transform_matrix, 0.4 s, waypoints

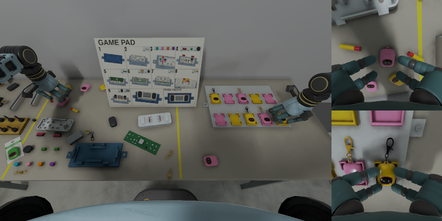R 430 -491 788, 0 0 -100, 2 -100 0, 24, tips 18 -20 108, 19 19 107, -19 17 107, -19 -17 107. L 532 483 807, -1 -1 -100, 28 96 -1, 38, tips 19 27 111, 19 -27 111, -19 -27 112, -19 27 111. Base. Head 0 56. Camera 124 0 1318, 56 0 -83, 0 -100 0
right matrix: 1.000 0.024 0.000 0.430 0.024 -1.000 0.002 -0.491 0.000 -0.002 -1.000 0.788; gripper: 0.024; thumb: 0.018 -0.020 0.108; index: 0.019 0.019 0.107; middle: -0.019 0.017 0.107; ring: -0.019 -0.017 0.107
left matrix: -0.961 0.276 -0.007 0.532 0.276 0.961 -0.006 0.483 0.005 -0.008 -1.000 0.807; gripper: 0.038; thumb: 0.019 0.027 0.111; index: 0.019 -0.027 0.111; middle: -0.019 -0.027 0.112; ring: -0.019 0.027 0.111
base: 0.000 0.000 0.000
head: 0.001 0.979

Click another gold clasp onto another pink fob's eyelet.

right matrix: 1.000 0.024 0.000 0.431 0.024 -1.000 0.002 -0.490 0.000 -0.002 -1.000 0.803; gripper: 0.034; thumb: 0.018 -0.026 0.109; index: 0.019 0.025 0.109; middle: -0.019 0.025 0.109; ring: -0.019 -0.026 0.109
left matrix: -0.958 0.288 -0.008 0.532 0.288 0.958 -0.005 0.485 0.006 -0.007 -1.000 0.775; thumb: 0.019 0.028 0.111; ring: -0.019 0.027 0.112
head: -0.001 0.977
